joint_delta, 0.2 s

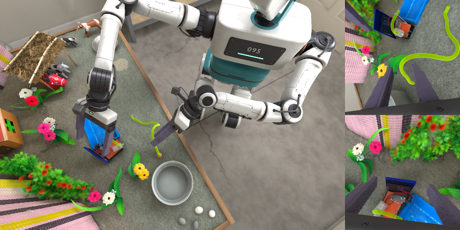R joints -37 126 28 84 -83 45 38, 634 -489 143, 62 -16 -77, -26 -97 -2, 110. L joints 81 -13 -76 74 -138 64 -12, 544 -274 108, 58 -54 -62, -75 -4 -67, 40. Torso joints 222. Camera 693 -171 782, -36 -10 -93, -27 96 1

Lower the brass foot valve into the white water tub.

R500500500500500500499500 L493480493453496470486500
